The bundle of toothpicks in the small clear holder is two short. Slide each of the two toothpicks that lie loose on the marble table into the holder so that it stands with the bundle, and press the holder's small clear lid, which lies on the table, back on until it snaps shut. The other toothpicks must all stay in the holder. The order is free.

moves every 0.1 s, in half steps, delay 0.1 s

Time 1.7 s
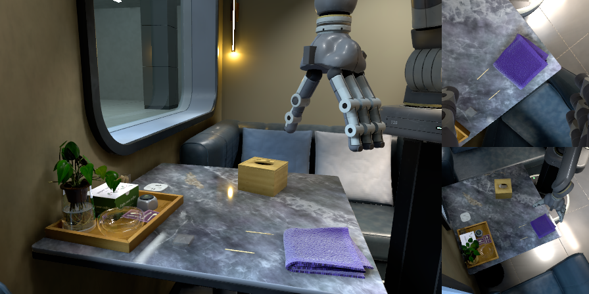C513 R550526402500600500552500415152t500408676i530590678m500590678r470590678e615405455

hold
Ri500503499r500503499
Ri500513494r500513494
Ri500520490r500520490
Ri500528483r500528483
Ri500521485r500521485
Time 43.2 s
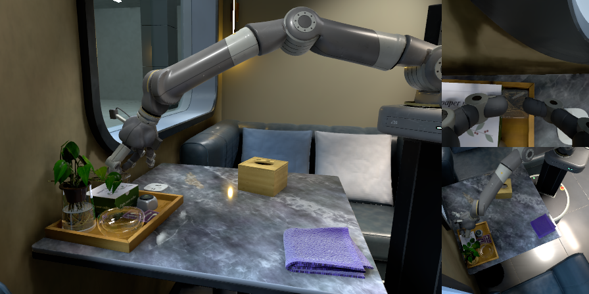C513 R430569468451586515529500596017t500479657i530625657m500519660r470621660e553472478

R500522500
R500528502t500499501
R500534502r500505496
R500538502t500501501i500498502m500497500r500503497
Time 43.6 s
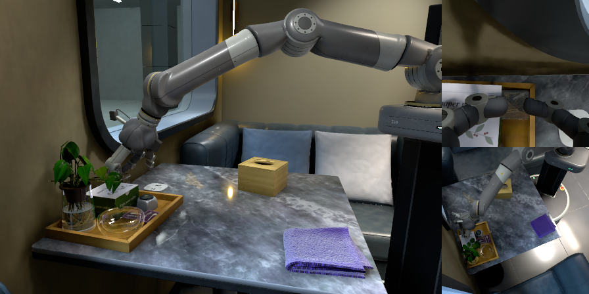C513 R429569468450585515529501596018t500479656i530625657m500520658r470620661e552473478

R500542502t500502501i500493506m500496500r500498501
R500542502i500492506r500493506
R502542502i500492506r500492506
Ri500492506r500492506
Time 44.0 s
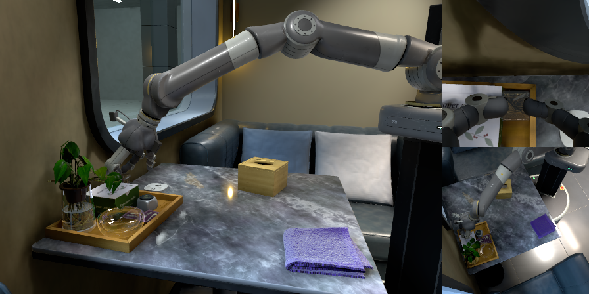C513 R429570468450585515529501596016t500479655i530618663m500519657r470618662e552474478

Ri500492505r500493505
Ri500492505r500492505
Ri500492505r500493505
R502540502i500492505m500496501r500494503
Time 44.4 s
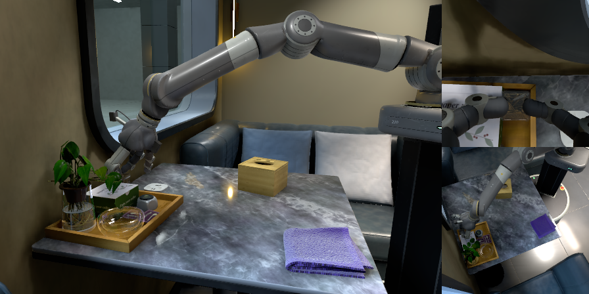C513 R429570468450585515529501596016t500479655i530608669m500519657r470608669e552474478

R502530502t500502501i500492505m500494500r500495503
R504518502t500503501i500493504r500496502
R504506502i500495503r500494503
R504496502i500496502m500497500
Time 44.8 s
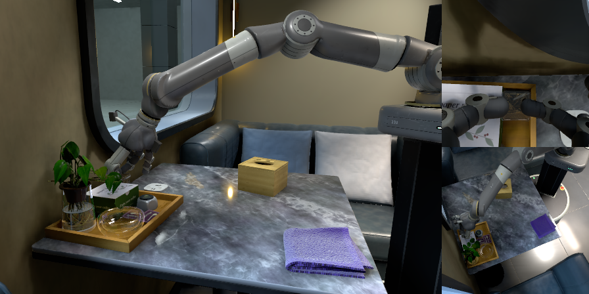C513 R429570467451586515529501596011t500481655i530599674m500515657r470602673e552473478

R504490502m500499501r500495502
R502488500t500493503i500522486m500509503r500519488
R500492500t500484504i500522486m500518503r500520488
Rt500483502i500518488m500519502
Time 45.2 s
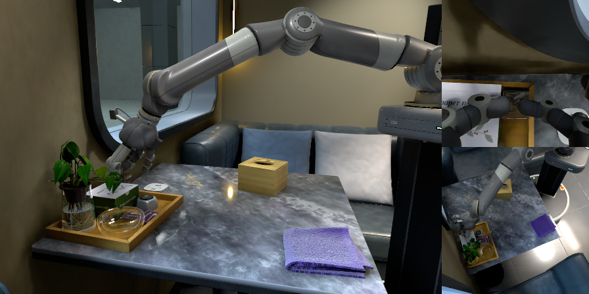C513 R430568468451586515529500596015t500479657i530608670m500517659r470608670e553471478

R500500500i500511491r500512490
hold
hold
hold
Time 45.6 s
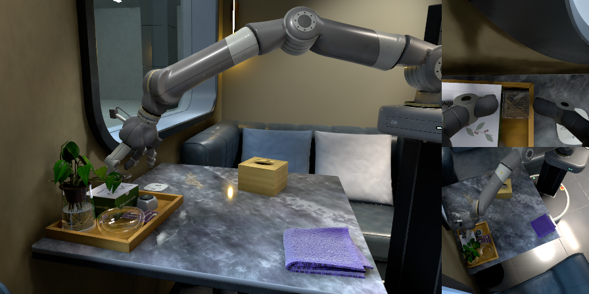C513 R430568468451586515529500596045t500465658i530623658m500533660r470623658e553471478

R504506498508498496500i500501499
R508510496514496494500i500501499
R506512496510498496500
R502508502504500498500
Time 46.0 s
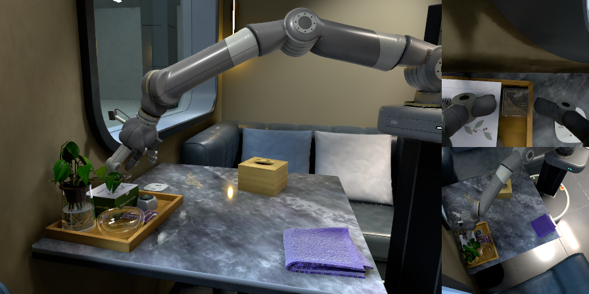C513 R431569467453586519527493596046t500464658i530624657m500534660r470625657e552473476

R500504502
hold
hold
Rt500504500m500495500
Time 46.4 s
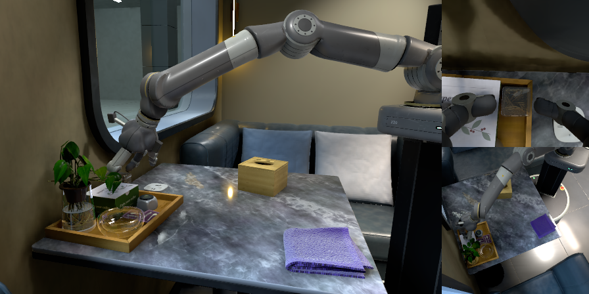C513 R431570467454586520528493596046t500464658i530625657m500534660r470625657e552474475

hold
Rm500495500
Rt500503500m500499500
Rt500503499i500498502m500497499r500498502
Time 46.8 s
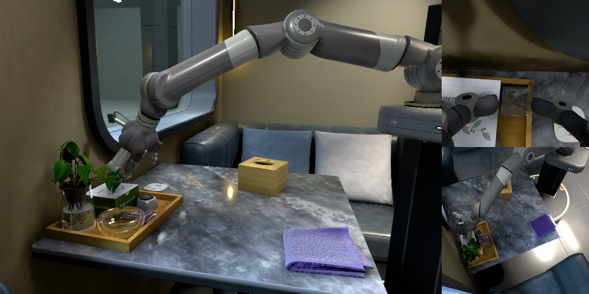C513 R431570467454586520528493596038t500468658i530625657m500529660r470625657e552474475

Rt500503500i500501500m500497500r500501500
Rt500501499i500499500m500498499r500500501
Rt500502499i500498502m500495498r500496503
Rt500499500i500500499m500499500r500499500
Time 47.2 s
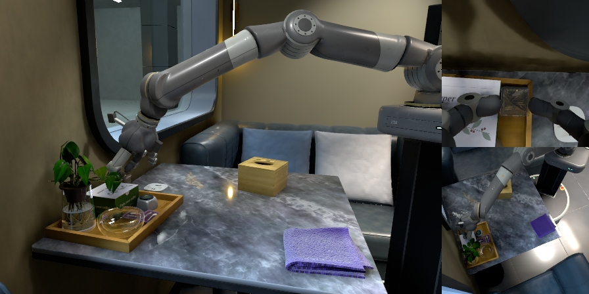C513 R431570468454586520528493596032t500470657i530622660m500526659r470623658e552474475

R500500500t500501500i500502498m500497500r500499500
Rt500503499i500498501m500495499r500495504
Rt500505498i500495504m500493497r500494505
R500500500i500493505r500492506
